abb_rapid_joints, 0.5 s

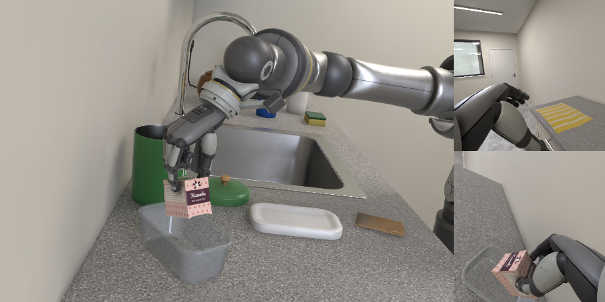R joints -50 103 78 48 74 -63 25, 577 -760 1037, 0 0 -100, 61 -79 0, 16, tips 13 19 105, 13 59 106, 5 36 61, -8 34 54, -18 33 49. L joints 112 28 -55 143 -132 89 -70, 476 -63 1220, 25 -70 -67, -92 4 -39, 81, tips 13 10 103, 18 -89 104, 3 -90 105, -11 -90 102, -24 -88 86. Torso joints 179. Camera 1208 -729 1290, -95 3 -30, 0 99 12
T_ROB_R: MoveAbsJ [-49.7,102.5,77.8,48.0,74.2,-62.9,25.2], vmax, fine, tool0;
T_ROB_R: g_MoveTo 15.5;
T_ROB_R: Set_thumb [12.8,19.1,104.6];
T_ROB_R: Set_index [12.5,58.5,105.7];
T_ROB_R: Set_middle [5.2,36.0,60.7];
T_ROB_R: Set_ring [-8.4,34.2,54.4];
T_ROB_R: Set_little [-17.6,33.3,49.2];
T_ROB_L: MoveAbsJ [112.1,28.3,-54.6,142.9,-131.6,89.0,-70.4], vmax, fine, tool0;
T_ROB_L: g_MoveTo 80.6;
T_ROB_L: Set_thumb [12.7,10.4,103.3];
T_ROB_L: Set_index [17.7,-89.1,104.2];
T_ROB_L: Set_middle [3.4,-89.6,105.2];
T_ROB_L: Set_ring [-10.5,-90.1,102.1];
T_ROB_L: Set_little [-23.6,-87.9,85.7];
Set_torso [179.0];

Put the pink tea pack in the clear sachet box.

T_ROB_R: MoveAbsJ [-49.0,102.0,63.1,50.4,80.6,-53.2,30.1], vmax, fine, tool0;
T_ROB_R: g_MoveTo 13.6;
T_ROB_R: Set_thumb [12.7,20.6,104.2];
T_ROB_R: Set_index [12.6,55.8,105.4];
T_ROB_R: Set_middle [5.1,36.3,60.3];
T_ROB_R: Set_ring [-8.4,34.2,54.5];
T_ROB_R: Set_little [-17.4,33.3,49.2];
T_ROB_L: MoveAbsJ [111.5,28.5,-54.9,142.9,-132.0,88.6,-70.5], vmax, fine, tool0;
Set_torso [181.0];
